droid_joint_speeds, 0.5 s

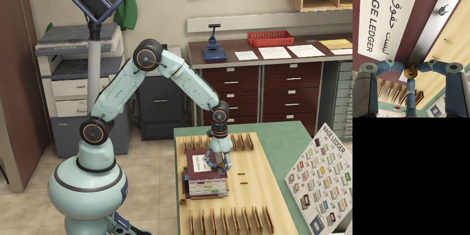R joints 7 23 105 2 41 -3, 460 -61 116, 1 0 -100, 100 -9 1, 34, tips 0 -25 133, 21 12 132, -22 12 133. Torso joints 241. Base. Camera 296 -1515 1058, 0 90 -44, 100 -2 -5

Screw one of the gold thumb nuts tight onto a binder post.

[0.00, 0.00, 0.00, 0.00, 0.00, -1.97, 0.77, 0.000, 0.000, 0.000, 0.000, 0.000, 0.000, 0.000, 0.000, 0.000, 0.000, 0.000, 0.000, 0.000]
